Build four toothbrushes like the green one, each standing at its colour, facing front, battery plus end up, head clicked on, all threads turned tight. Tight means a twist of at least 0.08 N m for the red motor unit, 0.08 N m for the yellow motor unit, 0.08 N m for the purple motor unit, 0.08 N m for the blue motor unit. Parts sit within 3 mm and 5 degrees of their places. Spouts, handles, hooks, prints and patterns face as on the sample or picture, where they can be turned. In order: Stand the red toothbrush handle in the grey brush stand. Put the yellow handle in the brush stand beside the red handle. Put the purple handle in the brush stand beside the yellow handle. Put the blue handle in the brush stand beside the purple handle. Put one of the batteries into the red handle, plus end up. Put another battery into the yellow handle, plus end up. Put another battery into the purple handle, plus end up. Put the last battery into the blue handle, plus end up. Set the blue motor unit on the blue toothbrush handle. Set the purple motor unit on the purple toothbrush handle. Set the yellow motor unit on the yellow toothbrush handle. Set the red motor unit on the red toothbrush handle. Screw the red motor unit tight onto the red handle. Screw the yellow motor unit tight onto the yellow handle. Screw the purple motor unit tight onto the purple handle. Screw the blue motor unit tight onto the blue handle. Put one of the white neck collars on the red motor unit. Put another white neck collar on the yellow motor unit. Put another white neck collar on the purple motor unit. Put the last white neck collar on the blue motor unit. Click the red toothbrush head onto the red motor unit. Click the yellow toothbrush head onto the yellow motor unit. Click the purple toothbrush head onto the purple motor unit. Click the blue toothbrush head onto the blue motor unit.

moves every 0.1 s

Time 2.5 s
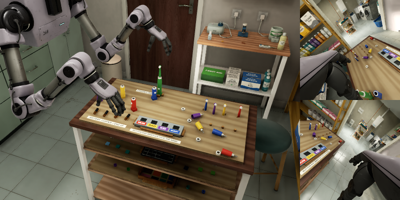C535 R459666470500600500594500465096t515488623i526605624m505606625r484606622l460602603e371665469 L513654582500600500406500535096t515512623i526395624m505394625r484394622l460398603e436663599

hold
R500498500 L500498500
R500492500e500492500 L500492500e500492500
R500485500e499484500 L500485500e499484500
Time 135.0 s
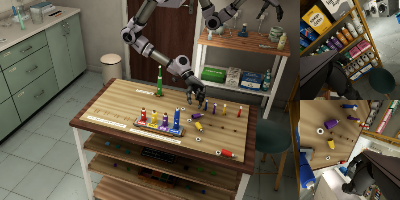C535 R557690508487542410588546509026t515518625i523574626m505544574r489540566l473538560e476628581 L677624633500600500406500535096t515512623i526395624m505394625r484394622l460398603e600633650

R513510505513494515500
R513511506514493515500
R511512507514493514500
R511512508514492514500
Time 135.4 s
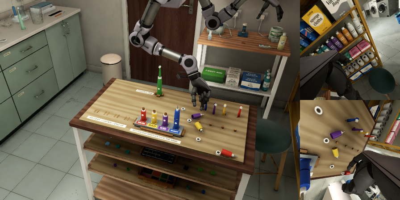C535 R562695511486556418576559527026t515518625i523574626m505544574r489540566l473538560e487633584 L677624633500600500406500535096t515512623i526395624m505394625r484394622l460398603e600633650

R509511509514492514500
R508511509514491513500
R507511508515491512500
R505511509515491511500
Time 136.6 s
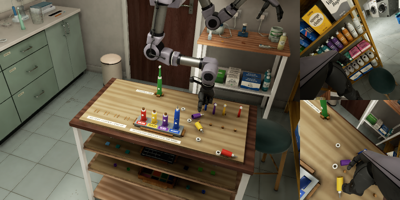C535 R567710525483589458522545586026t515518625i523574626m505544574r489540566l473538560e506643565 L677624633500600500406500535096t515512623i526395624m505394625r484394622l460398603e600633650

R500512512515487506500
R500511512515487505500
R499512513515487505500
R499512513515487504500
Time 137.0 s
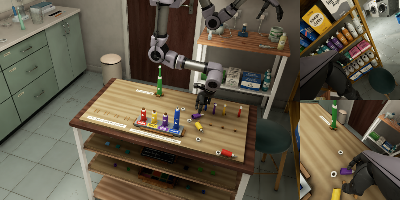C535 R567716531482595474502527596026t515518625i523574626m505544574r489540566l473538560e512644559 L677624633500600500406500535096t515512623i526395624m505394625r484394622l460398603e600633650

R499513513515486504500
R498513511514487503500
R499512509512489502500
R499509507509492501500
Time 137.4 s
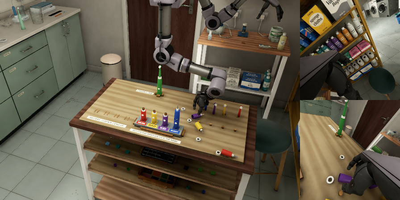C535 R566721536482598489485509598026t515518625i523574626m505544574r489540566l473538560e518644556 L677624633500600500406500535096t515512623i526395624m505394625r484394622l460398603e600633650

R499505504505495501500
hold
R500501500
hold
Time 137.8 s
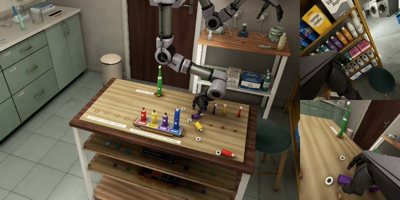C535 R566722537482598491482505598026t515518625i523574626m505544574r489540566l473538560e520644555 L677624633500600500406500535096t515512623i526395624m505394625r484394622l460398603e600633650

hold
hold
R500508500501500500500
R500516500t500503500i500497500
R500518500t500506500i500494500
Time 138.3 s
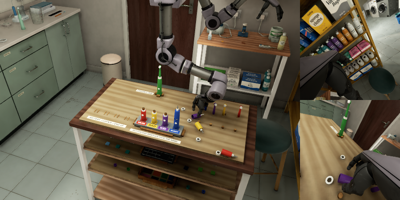C535 R566725537481598492482505598025t515519625i523574626m505544574r489540566l473538560e522644554 L677624633500600500406500535096t515512623i526395624m505394625r484394622l460398603e600633650

R500516500t500509500i499491500
R500512500t500511500i499493500
R500508500500500499500t500505500i500494500
R500505500t500502499i500497499
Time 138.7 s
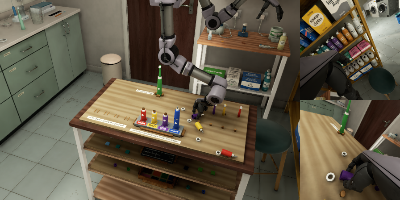C535 R566730536482598492482505598013t515527625i522566626m505544574r489540566l473538560e524644553 L677624633500600500406500535096t515512623i526395624m505394625r484394622l460398603e600633650

Rt501511496i499488496m500500498r500500498l500500498
Rt502522493i499480493m500500497r500500497
Rt503528491i498477491m500500497r500500497l500500497
Rm500500497r500500497
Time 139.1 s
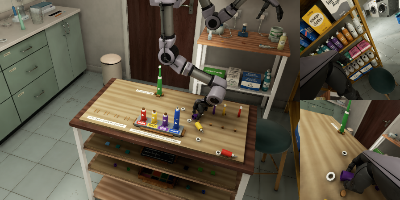C535 R566731536482598492482505598011t514527624i522562625m505544572r489540564l473538557e524644553 L677624633500600500406500535096t515512623i526395624m505394625r484394622l460398603e600633650

R500501501m500500497r500500497l500500498
Rm500500497r500500497l500500498
Rm500500497r500500497l500500498
R500500502
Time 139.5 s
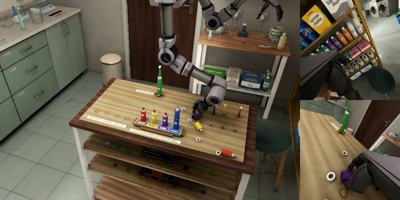C535 R566731536482598492482505598011t513527624i522562625m505544568r489540560l473538555e524644553 L677624633500600500406500535096t515512623i526395624m505394625r484394622l460398603e600633650

R500491502t506527491m500500497r500501497l500501498
R500482501500501500500
R499476497495506500500t507519495i499483494m500500497r500501498l500501498
R498475495489511500500t507521494i498481493m500501498r500501499l500501498
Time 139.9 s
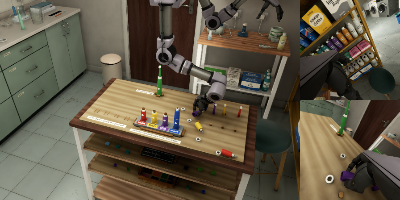C535 R566724536482598490485507599011t513528624i522563625m505544565r488541557l473539553e520644555 L677624633500600500406500535096t515512623i526395624m505394625r484394622l460398603e600633650

R497477494486514499500t507523492i498479491m500501498r500501499
R497479492485514498500t506526491i498476490r500501499l500501499
R496480488485514497500
R496481488485513496500
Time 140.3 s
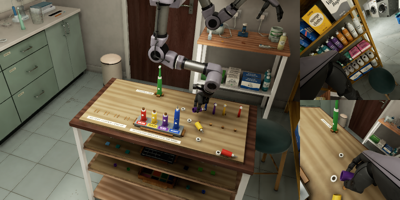C535 R565715532481595474505528596011t514528624i522563625m505545563r488543556l472540551e511644560 L677624633500600500406500535096t515512623i526395624m505394625r484394622l460398603e600633650

R496482487484513496500
R495483487485513495500
R495483487485513494500
R494484486485512494500t506523492i498479491
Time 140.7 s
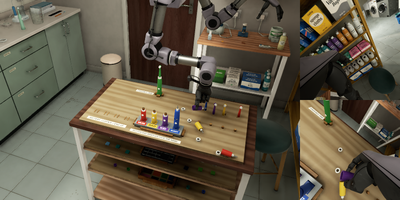C535 R563708526481588457525546585011t514528624i522563625m505545563r488543556l472540551e502642565 L677624633500600500406500535096t515512623i526395624m505394625r484394622l460398603e600633650

R494485488484512494500t506520494i499482493
R493486487484512493500t506522493i498480492
R492486488484511492500t505520494i498482493
R492486487484510491500t505522493i498479492
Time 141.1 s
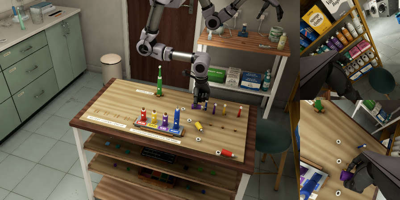C535 R560701520481579442543560567011t515528624i522564626m505545563r488543556l472540551e496639572 L677624633500600500406500535096t515512623i526395624m505394625r484394622l460398603e600633650

R491486489485510490500t504520494i498481493
R491487489485510490500t505522493i498479492
R490487490485509490500t505525491i498477490
R489487491485509489500t505522493i498479492
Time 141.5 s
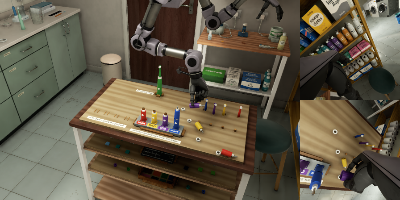C535 R557695515482568429560565546011t515528624i522564625m505545563r488543556l472540551e488635579 L677624633500600500406500535096t515512623i526395624m505394625r484394622l460398603e600633650

R487487491485508488500t505524491i498477490
R486487491485508487500t505526491i498476490
R484488492485508487500
R483489494486507487500t506525491
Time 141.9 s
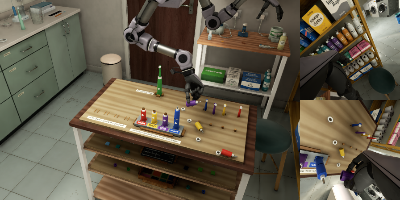C535 R551689511483555418576560525011t514528624i522563625m505545563r488543556l472540551e478628585 L677624633500600500406500535096t515512623i526395624m505394625r484394622l460398603e600633650

R482490496486506486500
R480490497486506486500
R479492500487505486500
R478494501487505485500
